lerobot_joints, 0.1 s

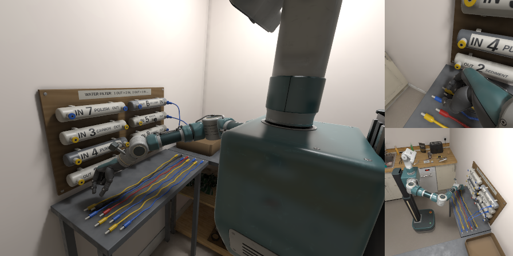R joints 80 29 -97 84 75 -32 59, 622 72 84, -16 51 -84, 97 24 -4, 11, tips 14 28 124, 15 66 126, 6 44 74, -10 40 66, -21 39 59. Torso joints 692. Base. Camera 10 315 505, 58 -77 -27, -79 -61 5
{"j1.pos": 80.0, "j2.pos": 29.0, "j3.pos": -96.6, "j4.pos": 83.8, "j5.pos": 74.9, "j6.pos": -32.3, "j7.pos": 58.6, "grip.pos": 12, "thumb_x.pos": 14.5, "thumb_y.pos": 28.4, "thumb_z.pos": 124.1, "index_x.pos": 15.0, "index_y.pos": 65.7, "index_z.pos": 125.6, "middle_x.pos": 5.8, "middle_y.pos": 43.5, "middle_z.pos": 73.8, "ring_x.pos": -9.9, "ring_y.pos": 40.1, "ring_z.pos": 66.1, "little_x.pos": -20.9, "little_y.pos": 39.2, "little_z.pos": 59.3, "t1.pos": 692.4, "forward.pos": 0.0, "left.pos": 0.0, "turn_left.pos": 0.0}

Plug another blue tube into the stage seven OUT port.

{"j1.pos": 79.6, "j2.pos": 28.8, "j3.pos": -96.7, "j4.pos": 84.0, "j5.pos": 72.9, "j6.pos": -32.0, "j7.pos": 60.5, "grip.pos": 11, "thumb_x.pos": 14.0, "thumb_y.pos": 28.1, "thumb_z.pos": 124.1, "index_x.pos": 14.5, "index_y.pos": 65.4, "index_z.pos": 125.5, "middle_x.pos": 5.7, "middle_y.pos": 43.7, "middle_z.pos": 73.9, "ring_x.pos": -9.9, "ring_y.pos": 39.9, "ring_z.pos": 65.4, "little_x.pos": -20.6, "little_y.pos": 39.2, "little_z.pos": 59.4, "t1.pos": 692.3, "forward.pos": -0.1, "left.pos": 0.3, "turn_left.pos": 0.0}
